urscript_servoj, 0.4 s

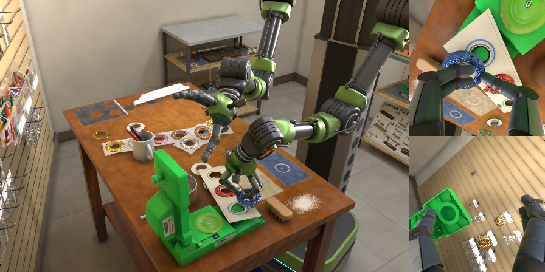R joints -21 36 90 3 -71 32, 818 23 360, 100 6 -1, 4 -47 88, 126, tips 0 -84 140, 12 83 141, -12 83 142. L joints -10 31 75 30 -87 125, 659 72 74, -4 7 -100, 36 -93 -8, 10, tips 0 15 130, 12 -12 131, -12 -12 131. Torso joints 599. Base. Camera 1387 571 827, -63 -57 -53, -67 74 1
servoj([-0.3689, 0.6230, 1.5675, 0.0556, -1.2323, 0.5558]) # right
rq_move(0) # right
set_thumb([0.000, -0.084, 0.140]) # right
set_index([0.012, 0.083, 0.141]) # right
set_middle([-0.012, 0.083, 0.142]) # right
servoj([-0.1756, 0.5486, 1.3172, 0.5221, -1.5204, 2.1892]) # left
rq_move(236) # left
set_thumb([0.000, 0.015, 0.130]) # left
set_index([0.012, -0.012, 0.131]) # left
set_middle([-0.012, -0.012, 0.131]) # left
set_torso([0.599])
set_base([0.000, 0.000, 0.0000])

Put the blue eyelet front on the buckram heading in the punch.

servoj([-0.3559, 0.7680, 1.4021, 0.1806, -1.1809, 1.2275]) # right
set_thumb([0.000, -0.084, 0.141]) # right
set_middle([-0.012, 0.083, 0.141]) # right
servoj([-0.1932, 0.6273, 1.1680, 0.5088, -1.4237, 2.1930]) # left
rq_move(255) # left
set_thumb([0.000, 0.011, 0.128]) # left
set_index([0.012, -0.008, 0.130]) # left
set_middle([-0.012, -0.009, 0.129]) # left
set_base([0.000, 0.000, 0.0002])
